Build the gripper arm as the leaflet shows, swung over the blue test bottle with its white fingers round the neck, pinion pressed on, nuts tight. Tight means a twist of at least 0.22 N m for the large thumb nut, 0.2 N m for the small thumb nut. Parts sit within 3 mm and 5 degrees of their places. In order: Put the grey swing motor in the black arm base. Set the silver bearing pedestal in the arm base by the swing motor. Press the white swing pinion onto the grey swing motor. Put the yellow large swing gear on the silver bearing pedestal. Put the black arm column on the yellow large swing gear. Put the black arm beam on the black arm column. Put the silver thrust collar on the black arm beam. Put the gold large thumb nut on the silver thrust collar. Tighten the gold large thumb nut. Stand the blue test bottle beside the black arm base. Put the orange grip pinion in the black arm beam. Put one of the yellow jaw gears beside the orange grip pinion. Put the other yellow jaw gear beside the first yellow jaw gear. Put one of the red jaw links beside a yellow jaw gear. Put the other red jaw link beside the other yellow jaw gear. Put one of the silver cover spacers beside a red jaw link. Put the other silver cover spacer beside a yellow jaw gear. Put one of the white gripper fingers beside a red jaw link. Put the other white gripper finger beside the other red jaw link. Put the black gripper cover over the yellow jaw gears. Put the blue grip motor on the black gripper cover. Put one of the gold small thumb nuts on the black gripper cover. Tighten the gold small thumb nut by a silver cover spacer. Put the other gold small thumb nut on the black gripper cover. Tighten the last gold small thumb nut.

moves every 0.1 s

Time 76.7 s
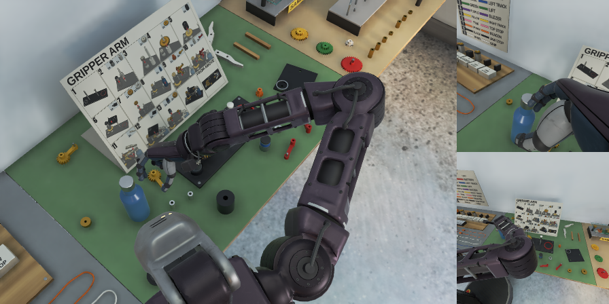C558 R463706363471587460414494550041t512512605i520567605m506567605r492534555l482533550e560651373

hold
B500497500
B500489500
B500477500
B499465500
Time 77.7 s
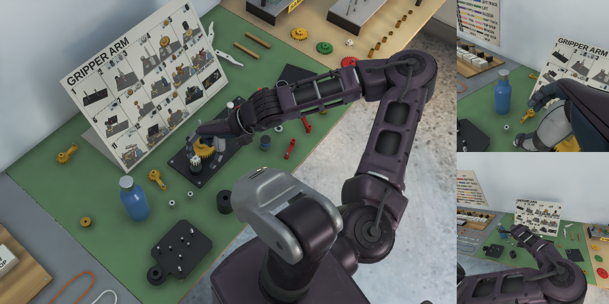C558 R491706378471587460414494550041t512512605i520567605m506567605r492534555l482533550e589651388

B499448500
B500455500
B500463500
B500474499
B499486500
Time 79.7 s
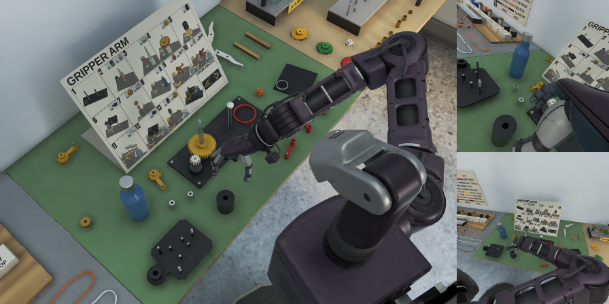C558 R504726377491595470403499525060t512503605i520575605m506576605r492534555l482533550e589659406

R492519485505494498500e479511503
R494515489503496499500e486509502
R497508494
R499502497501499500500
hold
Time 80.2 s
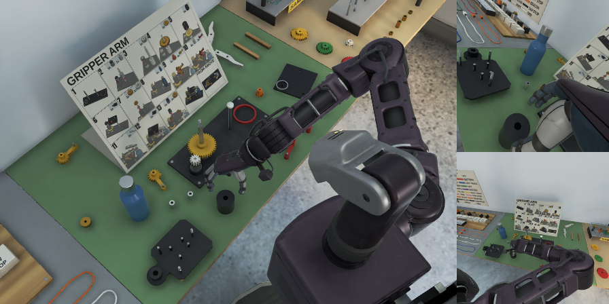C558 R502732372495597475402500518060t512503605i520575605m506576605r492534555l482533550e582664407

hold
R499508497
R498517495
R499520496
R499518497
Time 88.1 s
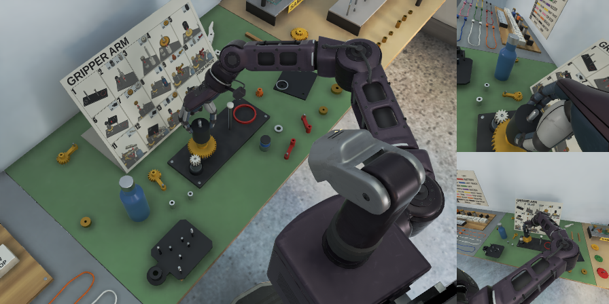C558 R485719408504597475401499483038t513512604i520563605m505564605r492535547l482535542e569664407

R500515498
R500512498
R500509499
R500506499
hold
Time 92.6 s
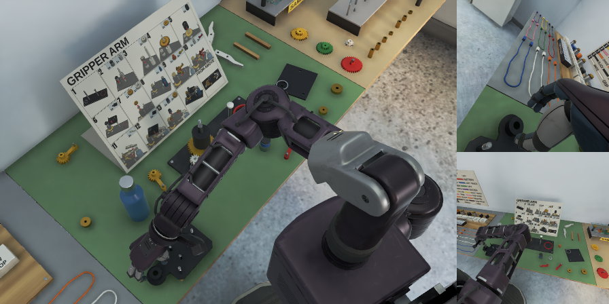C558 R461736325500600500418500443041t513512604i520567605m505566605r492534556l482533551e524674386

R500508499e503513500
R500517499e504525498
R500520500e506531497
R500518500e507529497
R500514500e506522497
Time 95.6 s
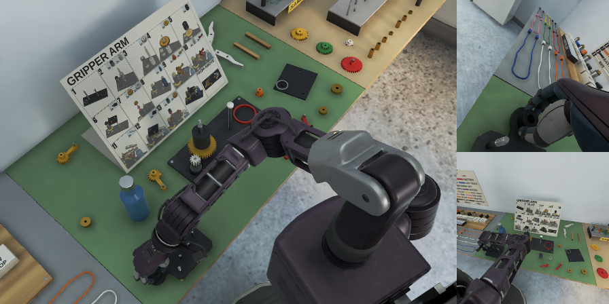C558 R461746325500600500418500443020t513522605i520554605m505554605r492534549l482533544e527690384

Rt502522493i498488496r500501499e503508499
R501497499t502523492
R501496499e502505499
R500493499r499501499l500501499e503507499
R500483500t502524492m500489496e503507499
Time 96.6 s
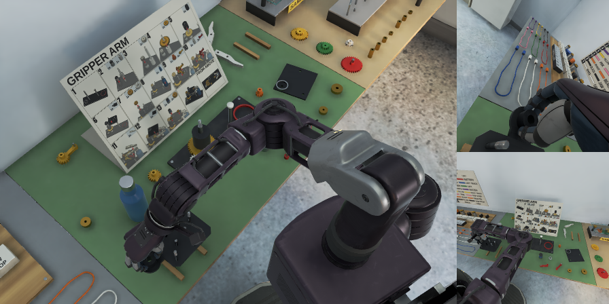C558 R461720325499600500418500443019t513522605i520554605m505554605r492536547l482535542e527685386

R502446507e498439511
R505448515
R510462530
R513478543
R515489552
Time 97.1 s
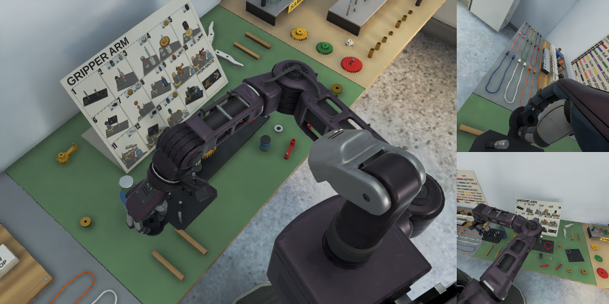C558 R466700340499600500418500443019t513522605i520554605m505554605r492536547l482535542e534666394

R516496554
R516500553
R516500554
R516500554
R515500553
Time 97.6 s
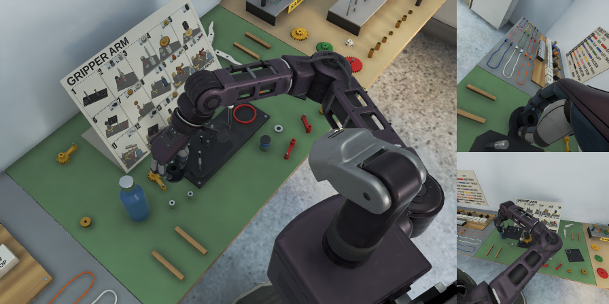C558 R474700370499600500418499443019t513522605i520554605m505554605r492536547l482535542e553669403

R515500553e527484509
R515499553e525483507
R515498552501500500500
R515500551
R514502546
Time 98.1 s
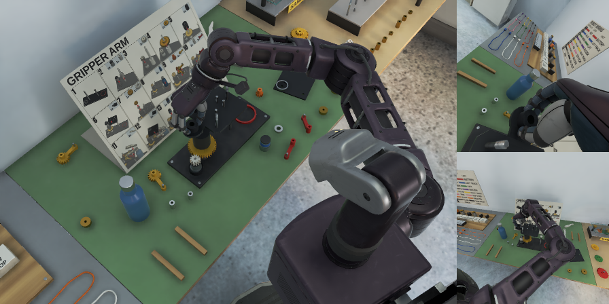C558 R483700398499600499418499443019t513522605i520554605m505554605r492536547l482535542e565667406

R511505537e507498501
R507510523e504495501
R503513511
R501509503
hold
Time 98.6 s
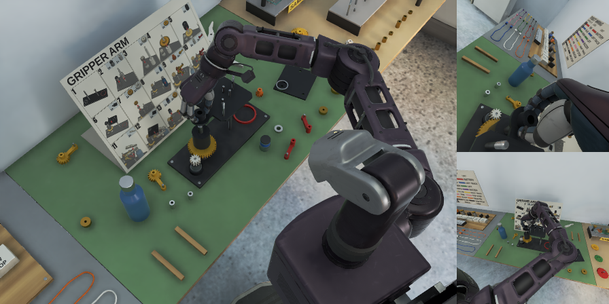C558 R486705408499600500418499443019t513522605i520554605m505554605r492536547l482535542e567667407

hold
R499499498501500500500
R499499498502500500500
R499500498505500499500
R499501497507500499500
R499502497506500499500
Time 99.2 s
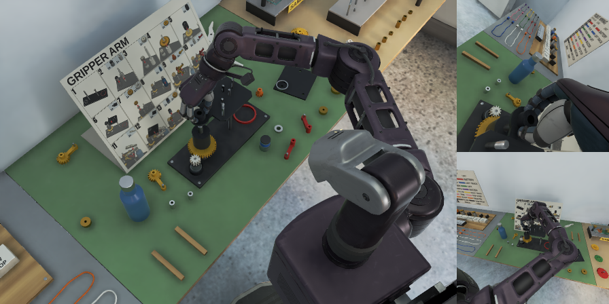C558 R485705407500600506418503443019t513522605i520554605m505554605r492536547l482535542e567666407

R500502498
hold
R500500499501500500500
hold
hold
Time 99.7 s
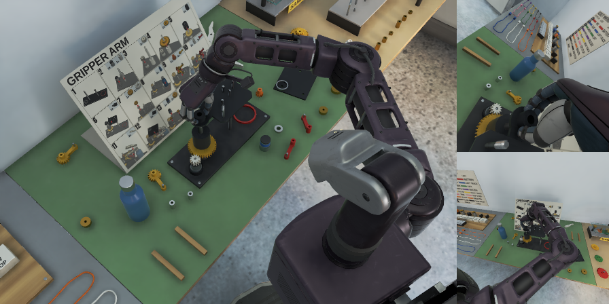C558 R485706407500600509418505443019t513522605i520554605m505554605r492536547l482535542e568666407

hold
R500500499
R500502499
R499503499
R499504499
R500504498
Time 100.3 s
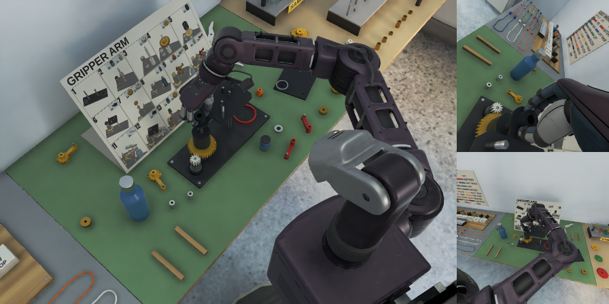C558 R485708407500600509418505443019t513522605i520554605m505554605r492536547l482535542e568667407

R500504498
R500503498
R500503499
R500504499
R499504499
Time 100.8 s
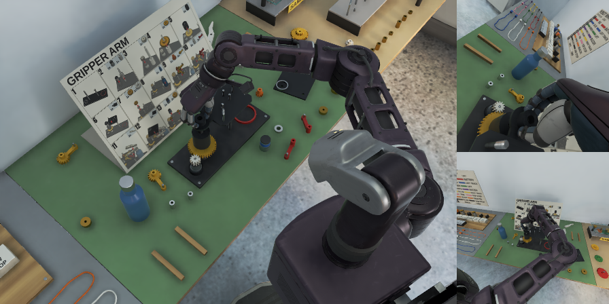C558 R486710407500600508418505443019t513522605i520554605m505554605r492536547l482535542e568668407

R499504499
R500504498
R500503498
hold
hold
hold
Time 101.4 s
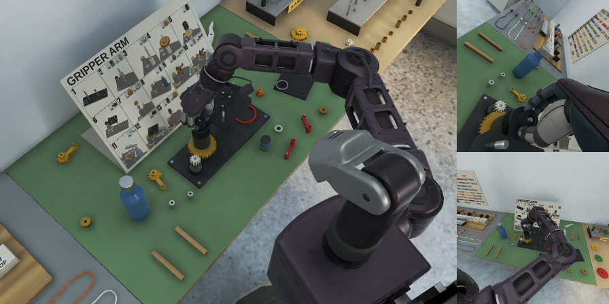C558 R485712407500600508418505443019t513522605i520554605m505554605r492536547l482535542e568670407

R500504499
R500509499
R500511499
R499511499501500499500
R499509499
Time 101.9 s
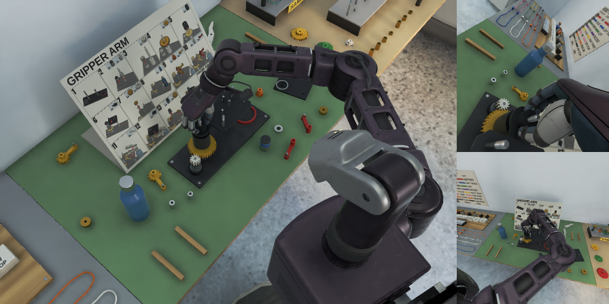C558 R485717407500600509418505443019t513522605i520554605m505554605r492536547l482535542e567672406

R500506499
hold
R500500498
hold
hold
R499500499500501500500t502519494i498490497m500492497
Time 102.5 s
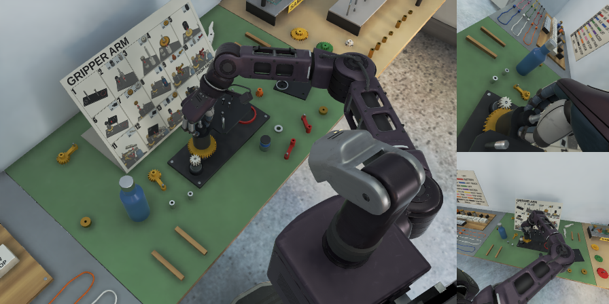C558 R485719407501600509418506443019t513522605i520554605m505554605r492536547l482535542e568673406

Rt501507499i499497499m500497499
R500500499t500499500i500501500m500501500
Rt500497500i500503500m500503500
Rt500496500i500505500m500505500
Rt500489499i500514500m500513499r500500503l500498502
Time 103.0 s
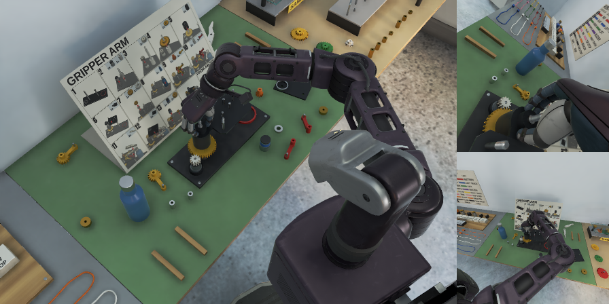C558 R485719407500600509418505444026t513518605i520556605m505557606r492536547l482535542e568673406

Rt500492500i500515500m500510500r500499503l500498504
Rt500496500i499514500r500498506l500499503
Ri499503500m500501500r500499503l501500505
Ri500497500
Rr500500502
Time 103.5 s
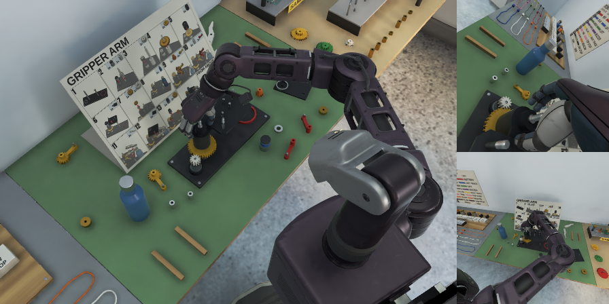C558 R485719407501600509418506444044t513511605i520570605m506567605r492534552l482533548e568673406

Ri500497500
Rl500500501
Rr500500502
hold
R500497499e501496500
R500488499e500490501
R500477499
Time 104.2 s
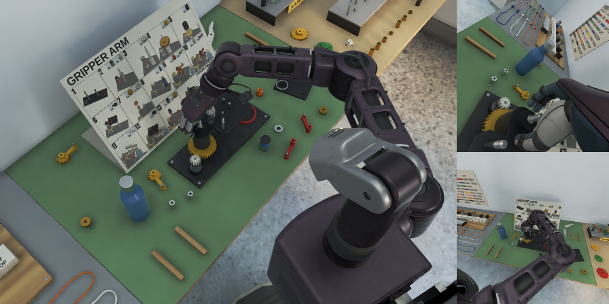C558 R485717407500600509418505444042t513511605i520567605m506567605r492534555l482533550e568671406

R502467501
R505463505
R515469516
R526480526
R531492531
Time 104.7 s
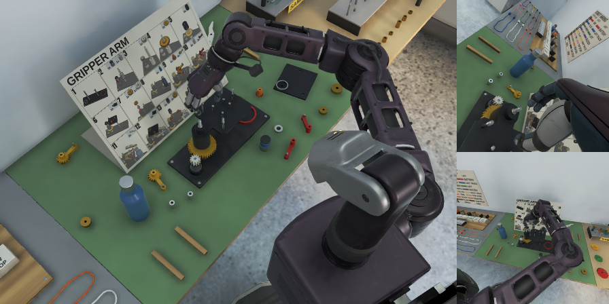C558 R492701414500600509417505444042t513511605i520567605m506567605r492534555l482533550e572665407

R529503530
R522514523
R513521513e509498501
R506522505
R502518501
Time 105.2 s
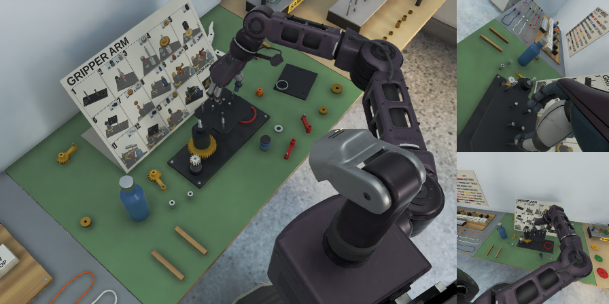C558 R502709425501600509418505444042t513511605i520567605m506567605r492534555l482533550e579666407

R499511500
R497504500
R497500500
R498499500
hold
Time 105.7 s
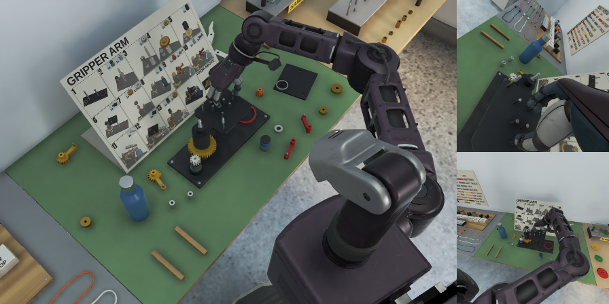C558 R502712426501600509418505444042t513511605i520567605m506567605r492534555l482533550e578668407

R499499499
hold
hold
R501499498m500499500
R503498497t500507499i500497500m500497499
R507491498t501516497i500493499m500493498r500500498l500500498
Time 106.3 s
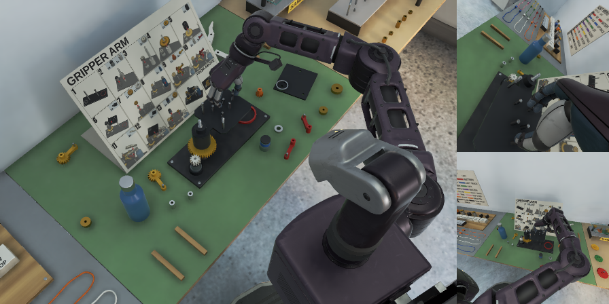C558 R502711425501600509418506444037t513515604i520565605m505565605r492534555l482533550e578667407

R512485500500502500500t501524494i499488498m499489497
R524488502499505500500t500502500i500498500m500498501r500500501l500499500
R536495504498509500500t499489502i500504501m500504502l500500501
R545499506497512500500i501506501e546498493
R548502506497514501500l500500501
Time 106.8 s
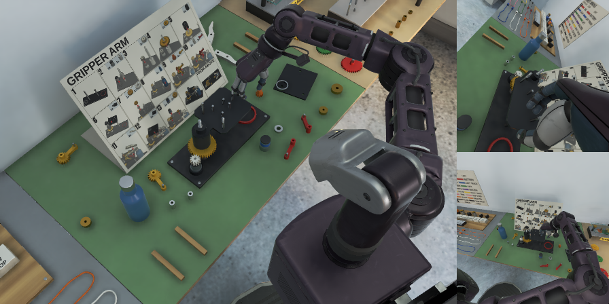C558 R520707428501600506410504457034t513517604i520563605m505563605r492534556l482533549e594666406

R547507505497515501500
R544515505497515500500
R534528504497514500500
R523539503497512501500
R512545501498509501500
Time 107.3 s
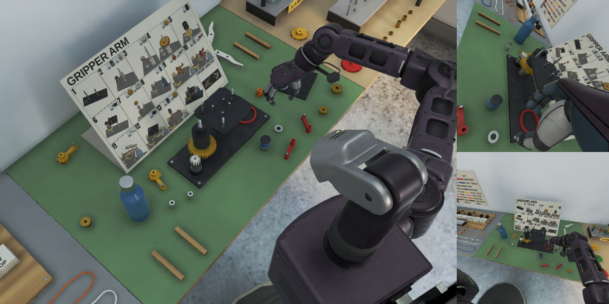C558 R538721430500600500402500480036t512515604i520564605m505564605r492534556l482533550e613670399

R504545500499505500500e501515498
R500540499500502500500e497512500
R499534499
R500526499
R500520499
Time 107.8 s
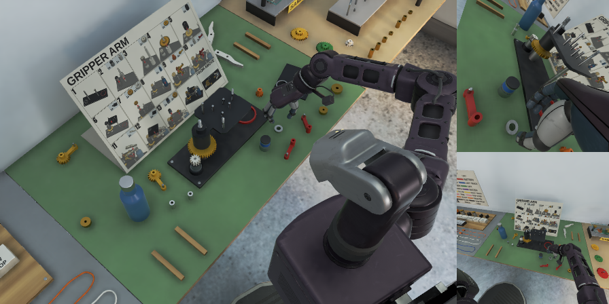C558 R539740430500600500401500483036t512515604i520564605m505564605r492534556l482533550e612678398

R499511499
hold
hold
hold
R500507499
R500516499
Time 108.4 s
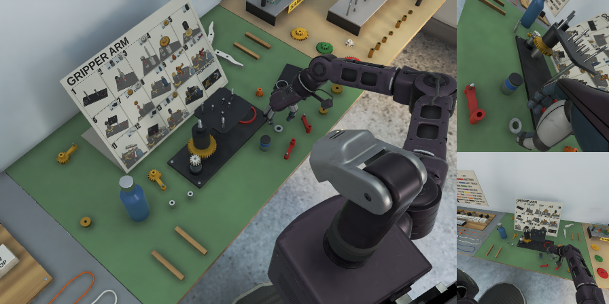C558 R539743430500600500401500483036t512515604i520564605m505564605r492534556l482533550e611680398

R499519499
R499517499
R500513499
R500509499
R500504499
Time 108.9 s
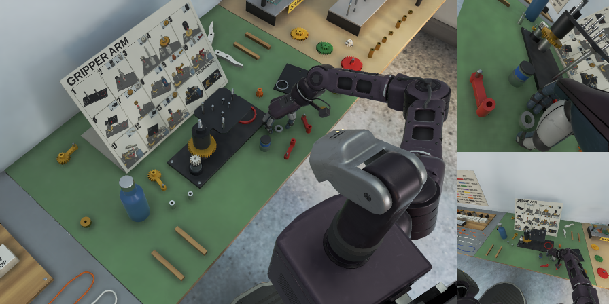C558 R539751430500600500401500483036t513515604i520564605m505564605r492534556l482533550e609684398

hold
hold
Rt500505500i500495500m500495500
hold
Ri500495500m500495500
Rt500505500i500495500m500495500
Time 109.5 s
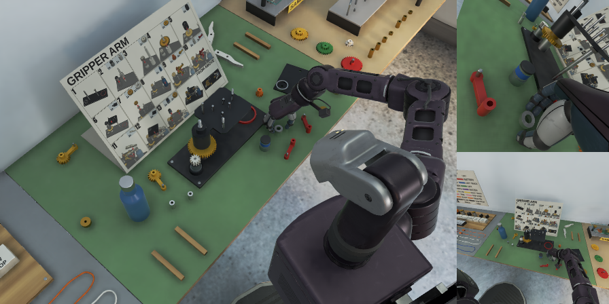C558 R539751430500600500401500483030t512516604i520559605m505559605r492534556l482533550e609684398

Rt500505500i500495500m500495500
Rt500501500i500495500m500495500
Rt500499500i500495500m500495500
Rt500499500i500495500m500495500
Ri500495500m500495500
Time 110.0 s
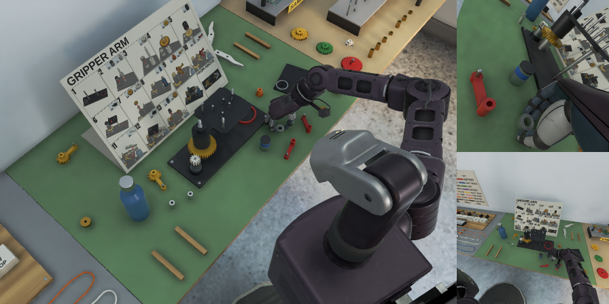C558 R539751430500600500401500483022t513516605i520552605m505552605r492534556l482533550e609684398

Ri500495500m500495500
R500492499t500501500i500494500m500495500
R500479499i500494500m500494500
R499464499t500506499i499498499m500499499e507482501
R499454499t501512498i499498498m500498498r500500498l500500499e509477500
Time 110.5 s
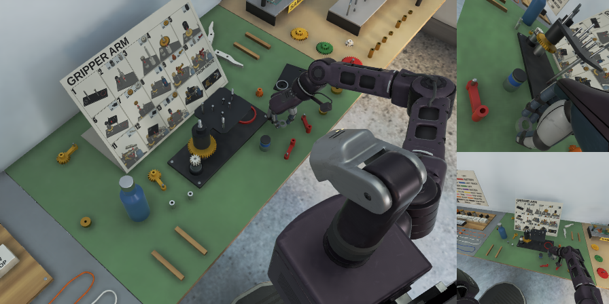C558 R539743430500600500401500483018t512515605i521546606m505546606r492534556l482533550e611680398

R499448499t502518497i498496498m500496497l501500498e508477500
R500445499t502517496i498493497m499494496r500500497
R498444498500502500500t501515497m499493496l501501498
R495444497500504500500i498491497r500500498l501500498
R483451492500506500500m500493497r500500498l500500498
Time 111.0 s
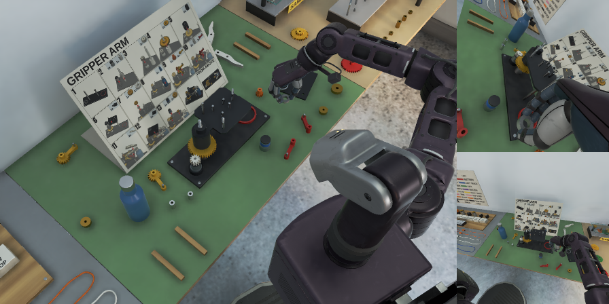C558 R538714430500600501401500486016t513519605i520548606m505547605r492534553l483533547e615668398

R469461486500508500500r500500498l500500498
R457476481499508500500
R452489478499509500500r500500498l500500498e472489512
R448497477500510500500e468489512
R448499476500510500500e465489511
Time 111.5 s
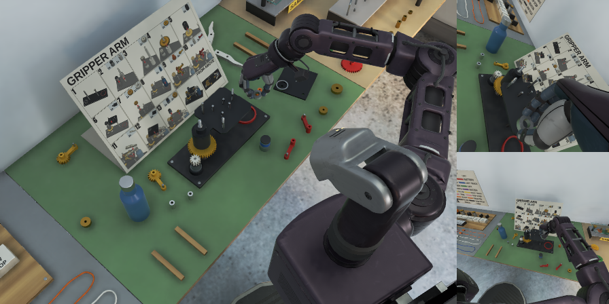C558 R516703421500600500400500502016t512518605i520548606m505547605r492534550l482533544e602662403

R449500476500509500500r500501498l500501499
R449499477500508501500
R453501479500507501500
R460502481501506501500
R471505486r499501499l500501499
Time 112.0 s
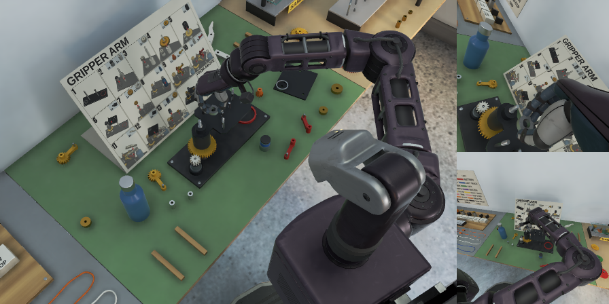C558 R491704410500600500401500516016t512518605i520548606m505547605r492535548l482534543e581659407

R482509490500502500500
R491509495
hold
hold
R500499498
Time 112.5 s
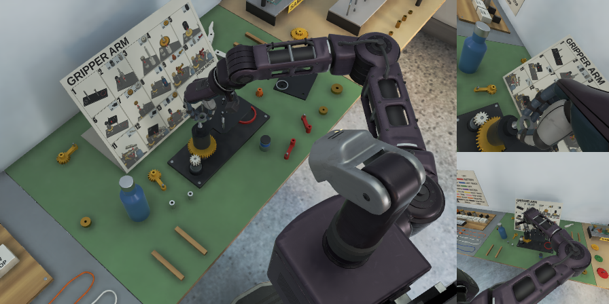C558 R486707408500600500402500518016t512518605i520548606m505547605r491536547l482535543e576660407

hold
R498500499499500502500
R496501500496500504500
R496502500496500504500
R497503499497500503500
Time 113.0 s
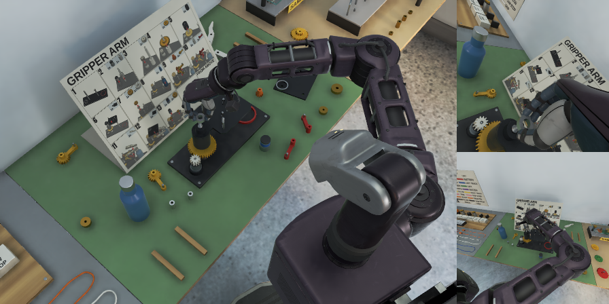C558 R485707408496600496402497518016t512518605i520548606m505547605r491536547l482535543e576662407

hold
hold
R500500499
R500501500
R500502500
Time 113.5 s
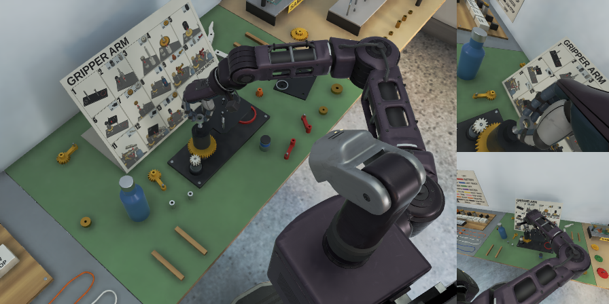C558 R484708408494600495402495518016t512518605i520548606m505547605r491536547l482535543e577663407

R500503499
R499504498
R499505498
R500504499
R500504499
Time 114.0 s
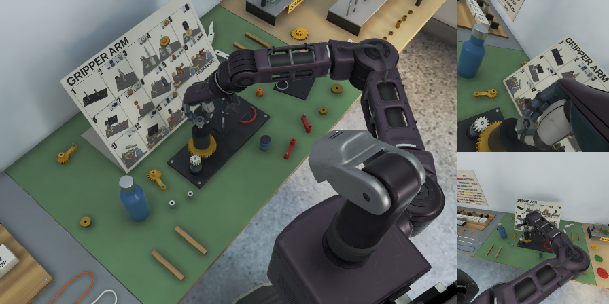C558 R484710408494600495402495518016t512518605i520548606m505547605r491536547l482535543e577665407

R500504498500500499500
R499504498e499499500
R499504499e500500501
R500505499
R500505499m500494498
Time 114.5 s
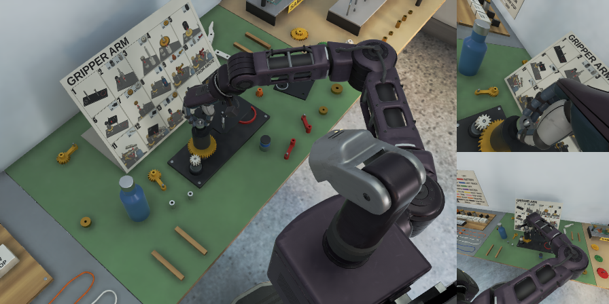C558 R484713408495600495402496518016t512518605i520548606m505547605r491536547l482535543e576665407

R500504499
hold
hold
hold
R499501498502500500500
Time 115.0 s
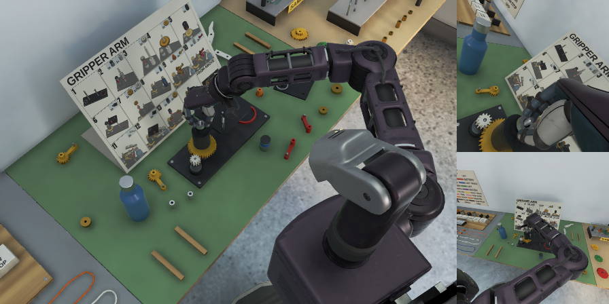C558 R484714408495600495402496518016t512518605i520548606m506548606r491536547l482535543e576666407

R499502498503500499500
hold
hold
hold
Rt501507499i499496499m499496499
Rt500501500i500499500m500499500
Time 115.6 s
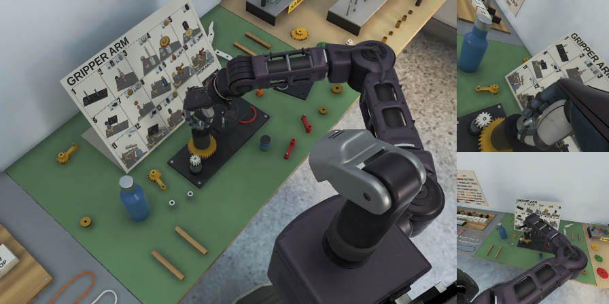C558 R484715408496600497402497518017t512518605i520548606m506548606r491536547l482535543e576666407

Rt500498500i500502500m500502500
Rt500496500i500504500m500504500
Rt500491499i501515499m500515499r500500501l500500501
Rt501486499i499519499m500520499r500499504l501498502
Rt501493500i500517499m500517499r500499503l500498504
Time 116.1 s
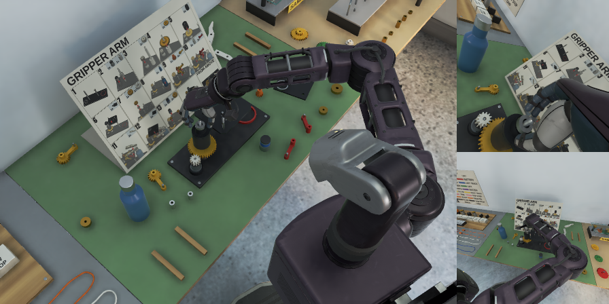C558 R484715408496600497402497518039t512509604i520561606m506561606r491535549l482534544e576666407

Rt500499500r500499505l500499503
Rt500503500i500503500m500503500l500500502
Rt500503500r500499504l500501503
Rr500500502
Rm500499500r500500502l500500501
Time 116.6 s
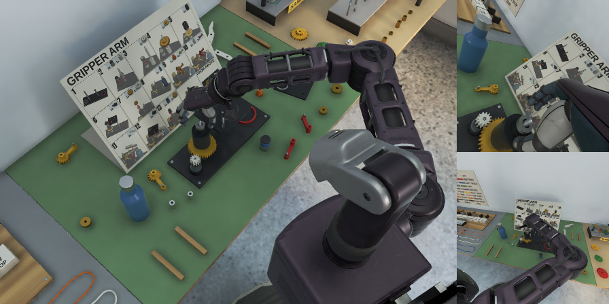C558 R484715408496600497402497518048t512509604i520570605m506570605r491534555l481534549e576666407

Rl501500501
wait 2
R500487498t500501500i500499500l500499501
R503475500
R514472507500501500500
R528477515500502500500e526488499
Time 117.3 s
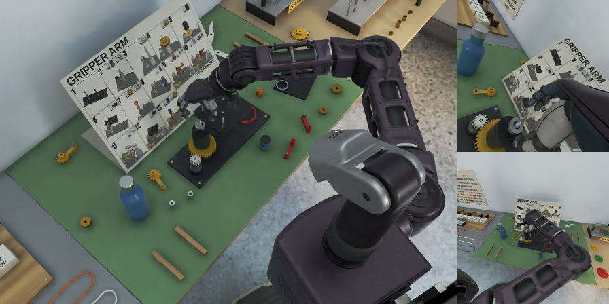C558 R487707409496600497402497519047t513509604i520569605m505569605r491534556l482533550e578662407

R539486522500503500500e537492497
R544494525500503499500e539496495
R546498526500503499500
R545499526501504499500
R546500525501504499500
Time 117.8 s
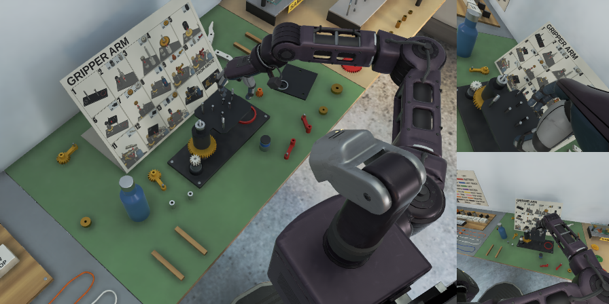C558 R510703423496600498403497525047t513510604i520569605m505569605r491534556l482533550e599661404

R546500525500504499500
R546500526500505499500
R546500527501505499500
R546499527501505499500e525500487
R545499526500506499500e523499487
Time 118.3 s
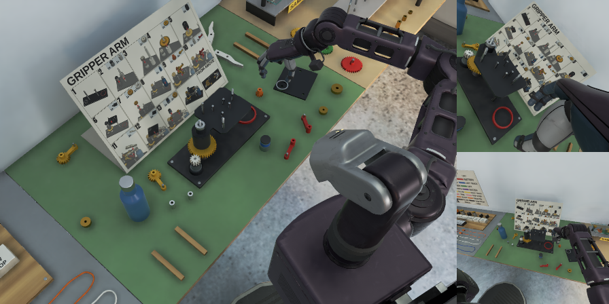C558 R535703437497600499405498533047t513510604i520569605m505569605r491534556l482533550e615663397

R546499526500506499500e520501488
R546500526501505498500e516503490
R546500526501505498500e513502491
R546499526500505499500e510502493
R546499527500505499500e506500495
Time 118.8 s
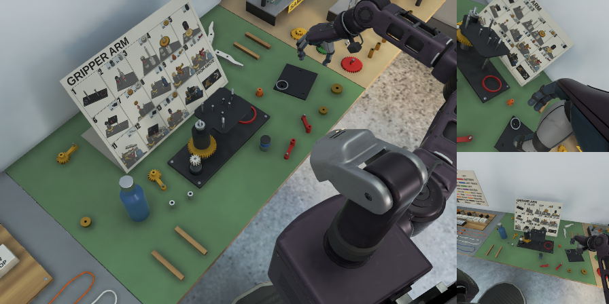C558 R560703452498600499409499542047t513510604i520569605m505569605r491534556l482533550e623664392

R545501526501505499500
R544506525501504499500
R541515524501504499500
R530530517500504499500
R519543511500503499500
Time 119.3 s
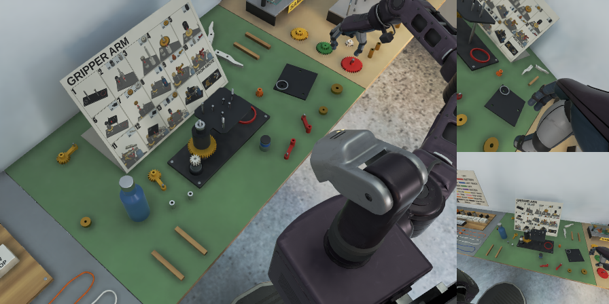C558 R582710465499600499413499549047t513510604i520569605m505569605r491534556l482533550e623666392

R509549505501502499500
R503549501
R500544499
R499538498e493512502
R499530498
